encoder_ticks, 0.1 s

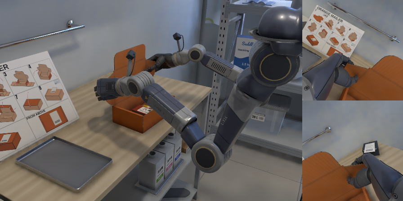R joints 21 25 -29 91 15 -46 70, 651 -121 925, 52 70 -48, 80 -60 -2, 21, tips 15 28 125, 21 64 125, 4 65 126, -13 64 122, -28 68 109. L joints 17 25 -23 89 18 -46 65, 655 123 925, 51 -72 -48, -81 -59 2, 20, tips 15 -30 125, 21 -66 125, 4 -65 125, -13 -65 122, -28 -71 109. Torso joints 542. Base. Camera -29 936 1372, 47 -77 -43, -85 -53 2
2284,2336,1719,3078,2223,1527,2843,21,15,28,125,21,64,125,4,65,126,-13,64,122,-28,68,109,2245,2336,1783,3063,2253,1528,2788,20,15,-30,125,21,-66,125,4,-65,125,-13,-65,122,-28,-71,109,542,0,0,2048

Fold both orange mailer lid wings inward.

2213,2312,1746,3104,2035,1505,3010,15,15,27,125,21,59,125,4,59,126,-13,58,122,-28,71,109,2180,2310,1808,3093,2074,1518,2947,12,15,-35,125,21,-62,125,4,-60,125,-13,-59,122,-27,-70,109,542,0,0,2048
